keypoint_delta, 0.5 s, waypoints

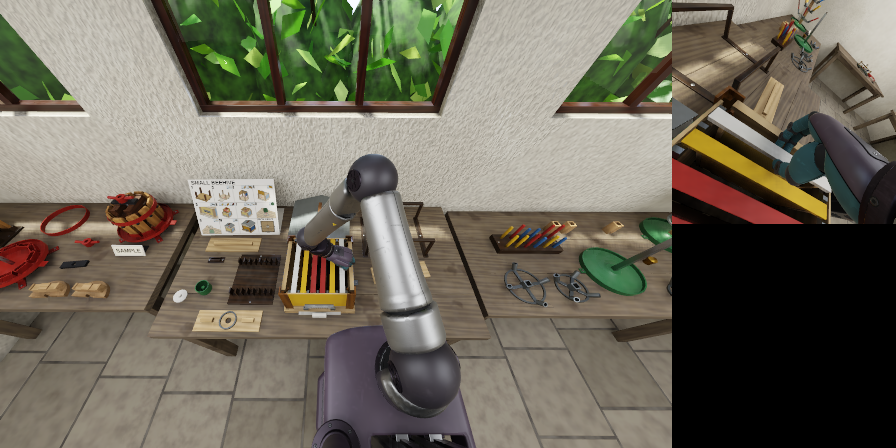R 26 805 427, 1 100 1, 100 -1 1, 15, tips 15 31 124, 24 61 125, 6 61 125, -10 42 56, -22 42 51. Base. Head 0 52. Camera 1759, 0 79 61, 100 0 0

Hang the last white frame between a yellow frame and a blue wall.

R500504503515499497485500496t501515496i499492498m500493497r500500500l501499500 B500500500
